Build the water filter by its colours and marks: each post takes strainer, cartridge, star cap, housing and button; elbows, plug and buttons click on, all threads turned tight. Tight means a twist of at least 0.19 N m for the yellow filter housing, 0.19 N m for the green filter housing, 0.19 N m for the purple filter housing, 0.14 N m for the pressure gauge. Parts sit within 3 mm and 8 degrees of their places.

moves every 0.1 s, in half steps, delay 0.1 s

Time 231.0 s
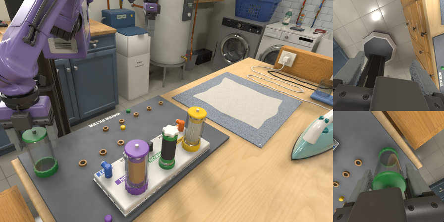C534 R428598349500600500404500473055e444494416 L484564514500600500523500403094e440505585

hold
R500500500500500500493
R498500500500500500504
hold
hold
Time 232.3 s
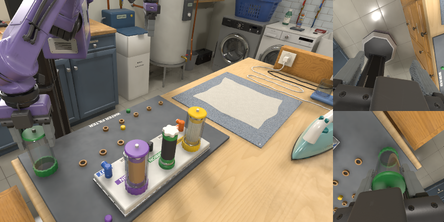C534 R428596349500600500405500469055e443493417 L484564514500600500523500403094e440505585

R535382504500404500500e503472556
R555380507500392500500e499472557
R580394508500388500500e496476551
R602412507500388500500e507488541
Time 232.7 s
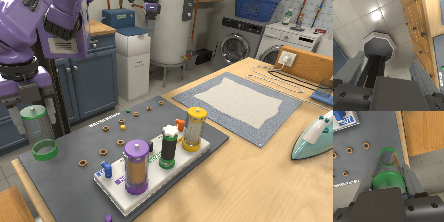C534 R433578350500600500431500428055e444488425 L484564514500600500523500403094e440505585

R620432509500388500500e510494531
R628448510500388500500e508498519
R634458511500386500500e501498508
R634462511500386500500e499500496
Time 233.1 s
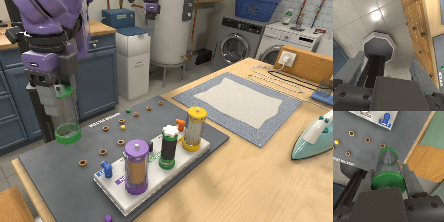C534 R451565351500600500489500401055e445486431 L484564514500600500523500403094e440505585

R634462511500388498500e500504486
R635462513502388498500e501510478
R635462513502388498500e506516471
R636462511500388498500
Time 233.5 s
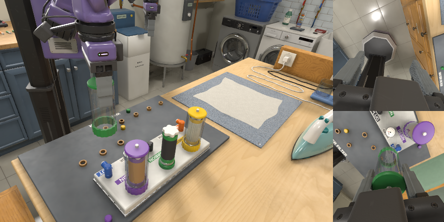C534 R473559353499600500552500415055e445487430 L484564514500600500523500403094e440505585

R636466511500388498500
R634472511500390498500
R622484511500400498500
R602496509500414498500
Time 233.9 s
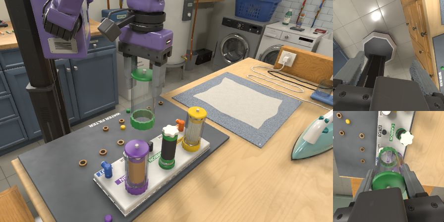C534 R496553355499600500593501464055e448492423 L484564514500600500523500403094e440505585

R571510505500436498500
R541518503500456498500
R518516502
R506508501
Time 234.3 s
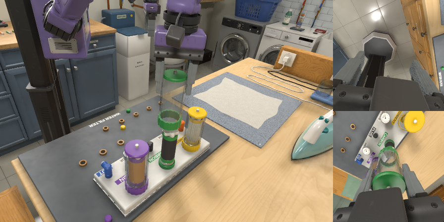C534 R510554356499600500600500506055e453499417 L484564514500600500523500403094e440505585

R500502500500498500500
hold
hold
hold
R498508502
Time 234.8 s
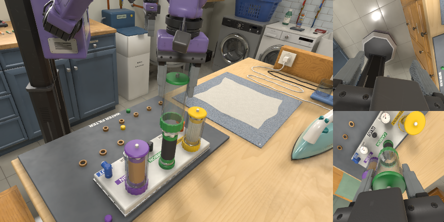C534 R511555356500600500600500510055e453500417 L484564514500600500523500403094e440505585

R498518502e507500509
R498540502
R500560500
R500580500
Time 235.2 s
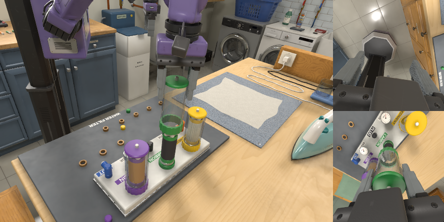C534 R511558356500600500600500510055e454500417 L484564514500600500523500403094e440505585

R500590500
R498592500
R498586500
R498574502
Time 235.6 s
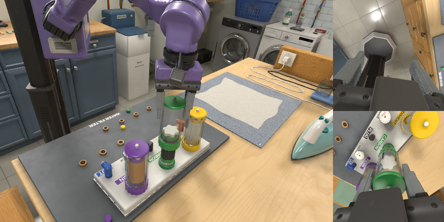C534 R511572356500600500600500510055e456502417 L484564514500600500523500403094e440505585

R500560502e516518500
R500546502
R500536500
R498526500
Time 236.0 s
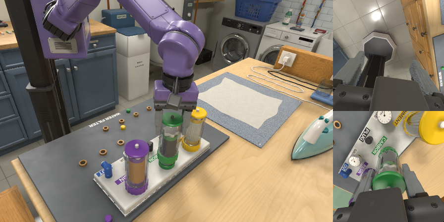C534 R511584356500600500600500510055e459505417 L484564514500600500523500403094e440505585

R498520500
hold
hold
hold
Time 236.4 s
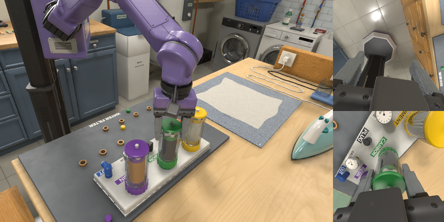C534 R511588356500600500600500510055e459507417 L484564514500600500523500403094e440505585

R500502500500524500500
R500502500500552500500
R500502500500590500500
R500502500500618500500e521510522
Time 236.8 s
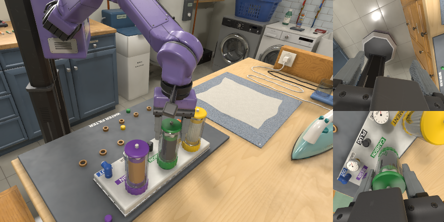C534 R511588356500600500600500499055e460507417 L484564514500600500523500403094e440505585

R500502500500634500500
R498502500500640500500
R498502500500642500500
R498502500500644500500e521514520
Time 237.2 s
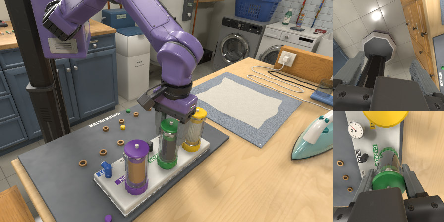C534 R511588356500600500576500435055e463508420 L484564514500600500523500403094e440505585

R498502500500644500500
R498502500500644500500
R498502502500644500500
R498502502500644500500e516514514
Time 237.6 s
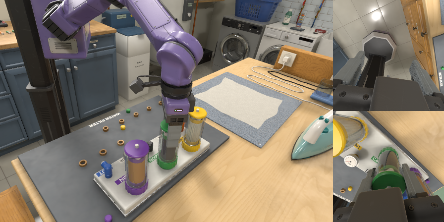C534 R511588356500600500504500400055e466510423 L484564514500600500523500403094e440505585

R498502502500644500500
R498502502500644500500
R498502502500644500500e515514510
R498502502500644500500
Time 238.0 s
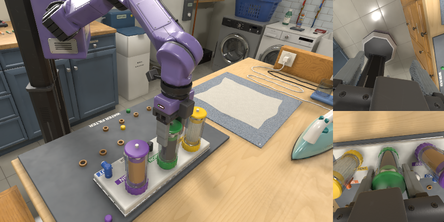C534 R511588355500600500430500429055e468512425 L484564514500600500523500403094e440505585

R498502502500644500500
R500502502502644500500e511516509
R500502502502644500500
R500502502500644500500
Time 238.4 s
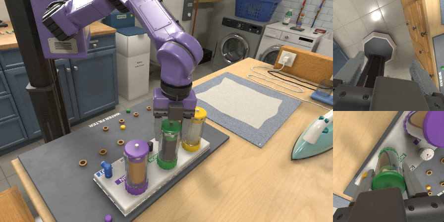C534 R511588355500600500400500503055e470514427 L484564514500600500523500403094e440505585

R500502502500644500500
R500502502500644500500e509510507
R500502502500642500500
R500502500500638500500
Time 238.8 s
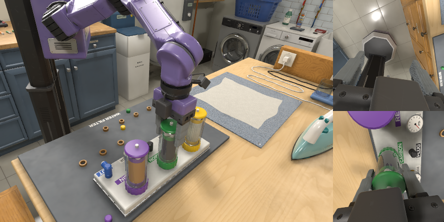C534 R511588355500600500434500575055e471516427 L484564514500600500523500403094e440505585

R500502500500620500500e507510505
R500502500500594500500
R500502500500558500500
R500502500500530500500
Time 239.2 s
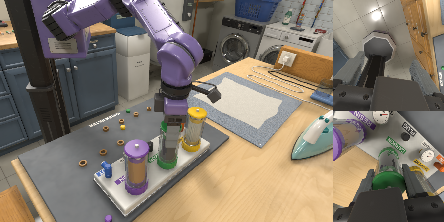C534 R511588356500600500499500600055e472517428 L484564514500600500523500403094e440505585

hold
hold
hold
hold
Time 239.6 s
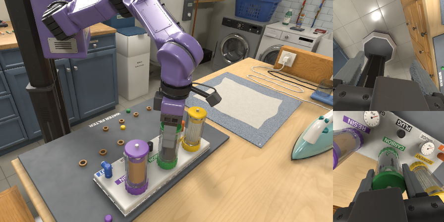C534 R511588356500600500512500599055e472518428 L484564514500600500523500403094e440505585

R500500500500500500500
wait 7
R500500500500500500511
hold
hold
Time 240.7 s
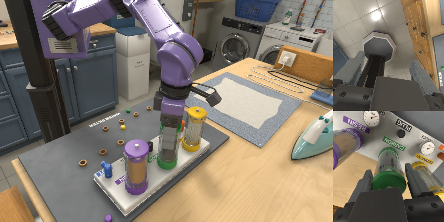C534 R511588356500600500512500599066e472517428 L484564514500600500523500403094e440505585

hold
R500500500500494500500
R500500502500470500500
R500500502500440500500
R500500502500406500500
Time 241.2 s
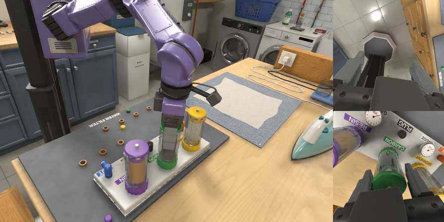C534 R511588356500600500504500600066e472517428 L484564514500600500523500403094e440505585

R500500500500380500500e496494497
R498500500500364500500
R498500500500356500500e496494497
R500500500500354500500
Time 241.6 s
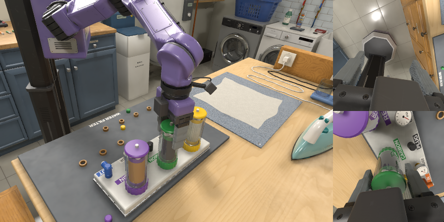C534 R511589356500600500440500580066e471516428 L484564514500600500523500403094e440505585

R500500500500354500500e495494495
R500498500502354500500
R500498500500354500500
R500498500500354500500e491490491
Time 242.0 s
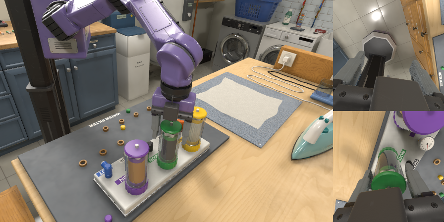C534 R511589356500600500400500509066e470515427 L484564514500600500523500403094e440505585

R500500502500354500500
R498500502500354500500
R500500500500354500500e491490491
R500500500500354500500
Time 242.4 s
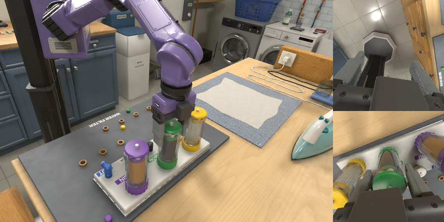C534 R511588356500600500426500432066e468513425 L484564514500600500523500403094e440505585

R500498500500354500500
R500500500500354500500
R498500500500354500500e486490488
R500500500500354500500
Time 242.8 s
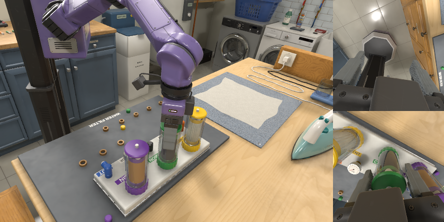C534 R511589356500600500501500400066e466511423 L484564514500600500523500403094e440505585

R500498500500354500500
R500498502500354500500
R500500500500360500500e482488486
R498500500500380500500
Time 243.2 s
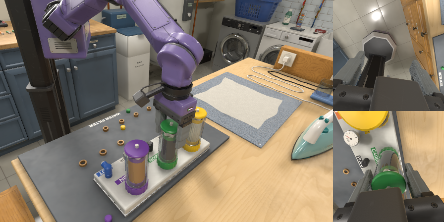C534 R511588356500600501575501434066e463509420 L484564514500600500523500403094e440505585

R500500500500406498500
R500500502500444498500
R500500500500472500484
hold
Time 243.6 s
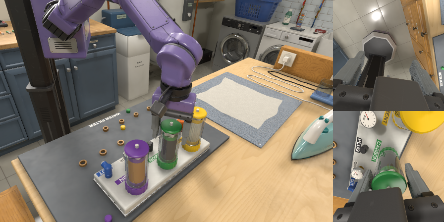C534 R511589356500600500598500479066e461507418 L484564514500600500523500403094e440505585

R500498500
hold
R500498500500506500500
R500500500500528500494
R500500500500558500500
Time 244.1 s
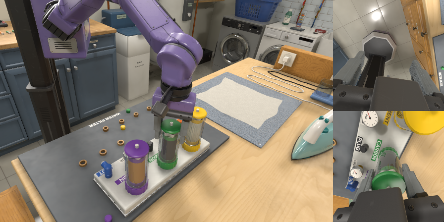C534 R511589356500600500598500480054e461507418 L484564514500600500523500403094e440505585

R500500500500594500500e516510518
R500500500500622500500
R500500500500638500500
R500500500500644500500
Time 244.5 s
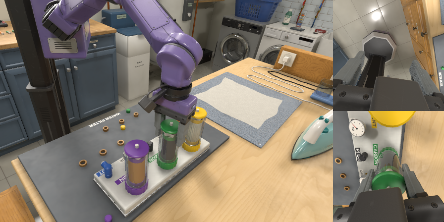C534 R511589356500600500580500440054e463509420 L484564514500600500523500403094e440505585

R500500500500644500500e521514520
R500500500500646500500
R500500500500646500500
R500500500500646502500
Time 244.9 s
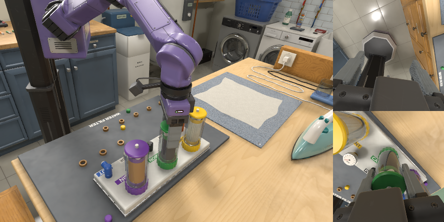C534 R511589356500600500510500400054e466511423 L484564514500600500523500403094e440505585

R498500500500646500500e514514512
R498500500500646500500
R500500500500646500500
R500500502500646500500e513514510
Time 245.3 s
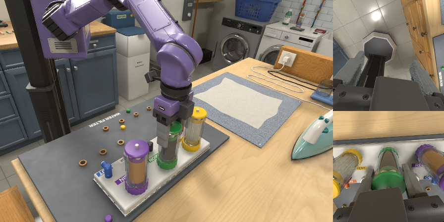C534 R511589356500600500433500426054e468513425 L484564514500600500523500403094e440505585

R500500502500646500500
R500500502500646500500
R500500502500646500500e509510507
R500500500502646500500
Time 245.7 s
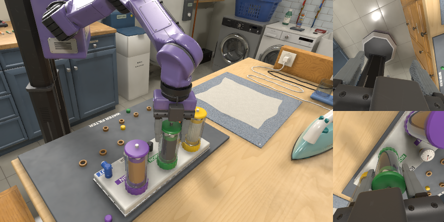C534 R511589356500600500400500501054e470514427 L484564514500600500523500403094e440505585

R500500500502646500500e507512505
R500500500500646500500
R500500500500646500500
R500500502500640500500e507510507
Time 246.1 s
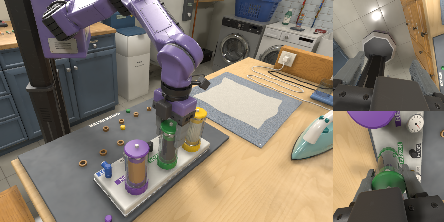C534 R511589356500600500434500575054e471516428 L484564514500600500523500403094e440505585

R500500500500620500500
R500500500500594500500
R500500502500558500500
hold
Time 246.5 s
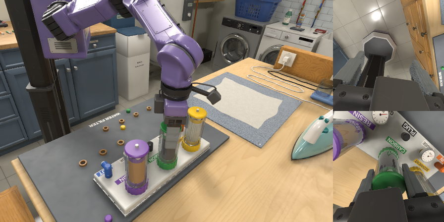C534 R511589356500600500499500600054e472518428 L484564514500600500523500403094e440505585

hold
hold
hold
R500498500500500500512
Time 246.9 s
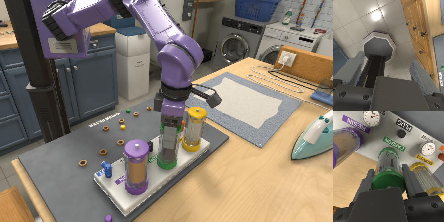C534 R511589356500600500511500599054e472518428 L484564514500600500523500403094e440505585

hold
hold
R498500500
R498500500500494500500
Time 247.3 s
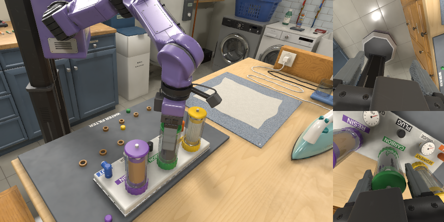C534 R511589356500600500511500599066e472518428 L484564514500600500523500403094e440505585

R498502500500472500500
R500502502500442498500e502500500
R500500502500408500500
R500500500500380500500
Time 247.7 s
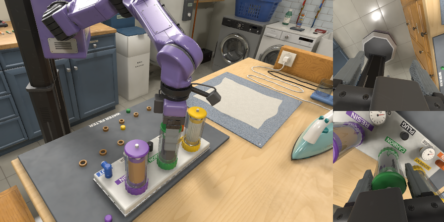C534 R511589356500600500492500600066e472517428 L484564514500600500523500403094e440505585

R500498500500364500500e495494495
R500500500500356500500
R500500500500354500500
R500500500500354500500e493492493
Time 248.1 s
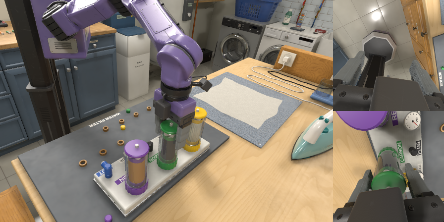C534 R511589356500600500425500566066e471516428 L484564514500600500523500403094e440505585

R498500500500354500500
R498498500500354500500
R500498500500354500500e493490493
R500498502500354500500
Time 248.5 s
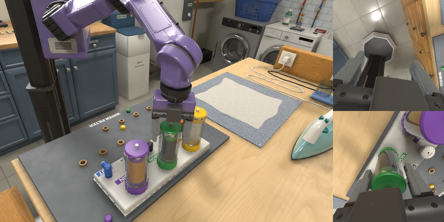C534 R511589356500600500401500489066e470515426 L484564514500600500523500403094e440505585

R500500500500354500500
R500500500500354500500e491492491
R500500500500354500500
R498500500500354500500
